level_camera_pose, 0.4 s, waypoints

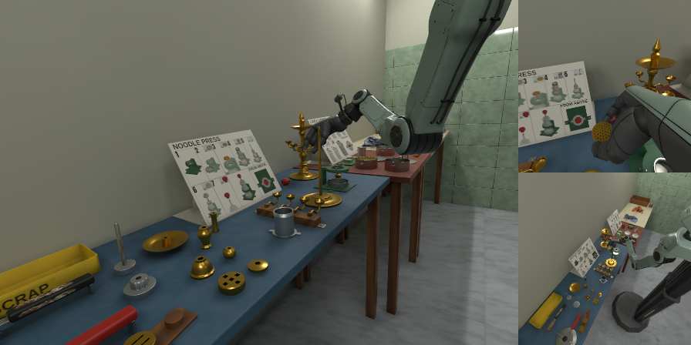R 189 174 1071, -58 76 -29, -42 3 91, 27, tips 19 24 149, 20 86 150, 8 54 76, -14 52 67. Base. Camera 357, -2 23 97, 100 8 0
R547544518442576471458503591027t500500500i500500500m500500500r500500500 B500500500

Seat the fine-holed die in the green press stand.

R567554528434574486479501598011t501508499i501492499m500499501r500499501
